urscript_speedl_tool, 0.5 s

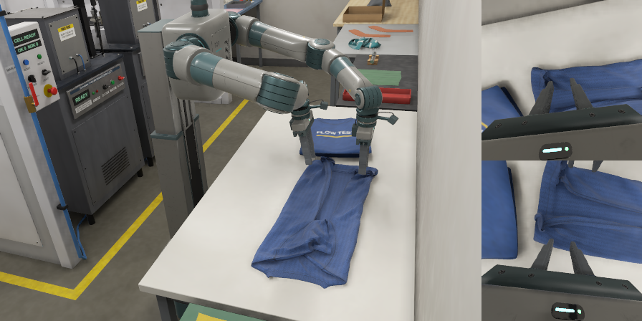R 200 791 1408, 18 98 -7, -35 0 -94, 43. L 373 792 1320, 0 100 0, -35 0 -94, 43. Base. Camera 1687, -4 49 87, 100 7 0

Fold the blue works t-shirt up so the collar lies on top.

speedl(in_tool([-0.007, 0.003, 0.059, 0.00, 0.00, 0.00]), a=5) # right
rq_move(170) # right
speedl(in_tool([0.004, 0.000, 0.059, 0.00, 0.00, 0.00]), a=5) # left
rq_move(169) # left
set_base([0.000, 0.000, 0.000])
